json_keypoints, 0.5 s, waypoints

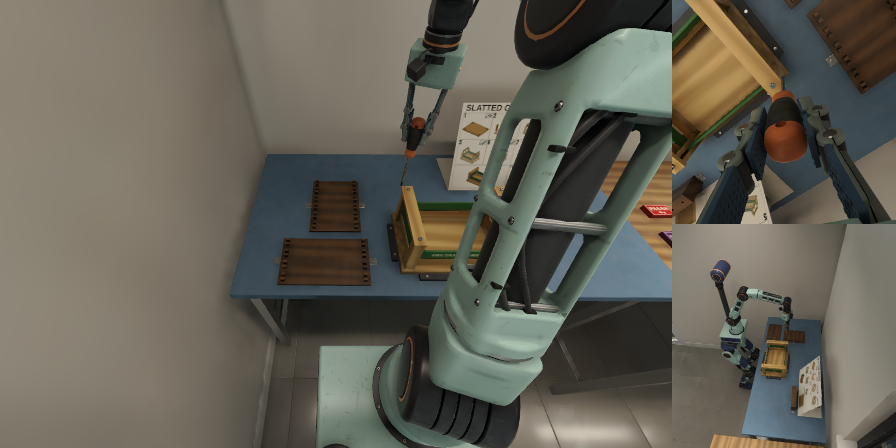R 540 -55 334, 1 0 -100, 41 91 0, 31. Base. Head 0 53. Camera -5 135 689, 61 0 -79, 0 -100 0
{"arm": {"points": [539.3, -55.2, 454.1, 529.6, -78.5, 334.1, 550.5, -32.3, 334.2]}, "base": [0.0, 0.0, 0.000], "head": [0.001, 0.918]}

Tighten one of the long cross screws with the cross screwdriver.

{"arm": {"points": [534.6, -78.4, 449.5, 527.8, -98.0, 329.5, 542.9, -59.2, 329.5]}, "base": [0.0, -0.1, 0.000]}
